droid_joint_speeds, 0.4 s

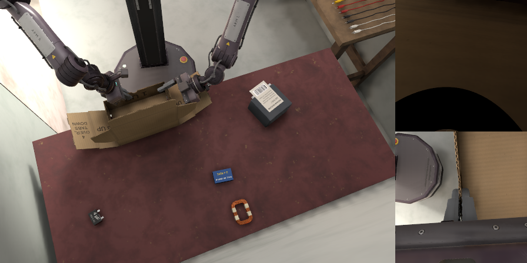R joints 43 32 -69 71 -63 -8 9, 457 -96 882, -8 42 -90, 98 22 2, 3. L joints 57 31 -122 60 23 36 -112, 509 45 904, 18 -90 -40, 98 22 -4, 91. Torso joints 916. Base. Camera 1031 51 1975, -34 8 -94, 15 99 3

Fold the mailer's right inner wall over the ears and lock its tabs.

[0.01, -0.02, -0.01, -0.03, -0.02, 0.01, -0.01, 0.77, -0.03, -0.03, 0.00, -0.05, 0.04, -0.02, -0.07, 0.22, 0.000, 0.000, 0.000, 0.000]
